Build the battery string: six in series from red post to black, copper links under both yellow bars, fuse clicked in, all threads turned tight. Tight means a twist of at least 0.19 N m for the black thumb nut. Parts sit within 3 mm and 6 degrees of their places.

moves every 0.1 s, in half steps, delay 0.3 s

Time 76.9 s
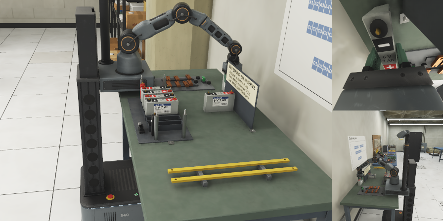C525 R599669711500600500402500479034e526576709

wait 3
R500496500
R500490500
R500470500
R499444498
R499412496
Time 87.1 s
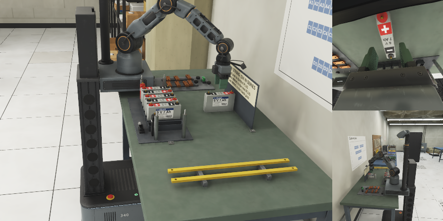C525 R577654655500600500521500402054e510562685

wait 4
R501500498
hold
hold
hold
R500504500
R500510500
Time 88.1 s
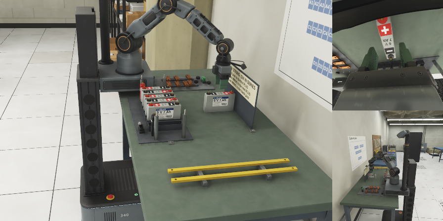C525 R577654654501600500521500402054e510562685

R501526498499498502500
R501542498
R500550500
R500550500
R500542500
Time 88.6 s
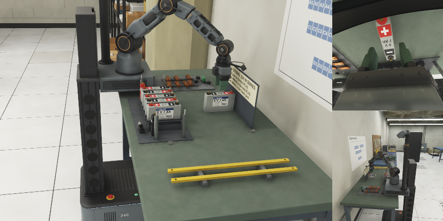C525 R577658654500600500522500402054e512564684

R500534500500500500490
R500520500
hold
R500500500
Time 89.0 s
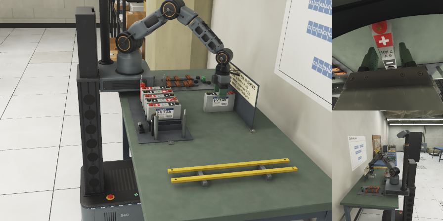C525 R577667654500600500522500402054e515568682

R500500500500500500460
R500500500500500500460
R500500500500500500465
hold
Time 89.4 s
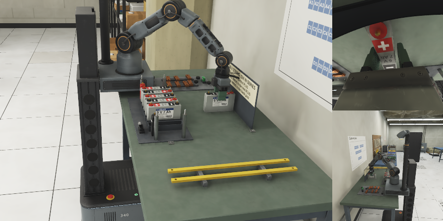C525 R577669654500600500522500402040e515569682

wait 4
R499496498
R499490498
R500470500
R502446501
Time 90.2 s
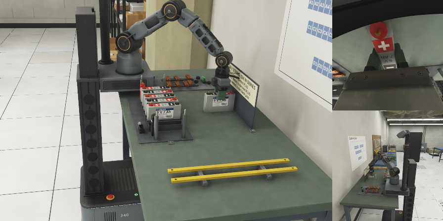C525 R577669654499600500522500402034e515569682

R502418501501500498500
R500394500
R500382500
R500382500
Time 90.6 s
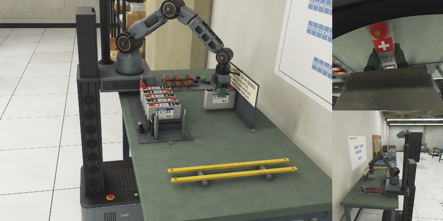C525 R577661654499600500522500402034e512565684

R500386500
R502384501
R500384500
R500386500
